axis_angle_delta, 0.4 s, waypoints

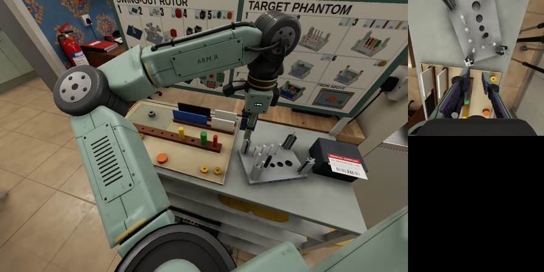R 486 -283 1016, -1 0 -100, -84 55 0, 24. Base. Head -23 47. Camera 229 -31 1347, 63 -27 -73, -39 -92 0

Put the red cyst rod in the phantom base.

position: 7.0 5.7 -2.3; rotation: 0.64 -0.01 -0.77 0.2
base: 0.0 0.0 0.1
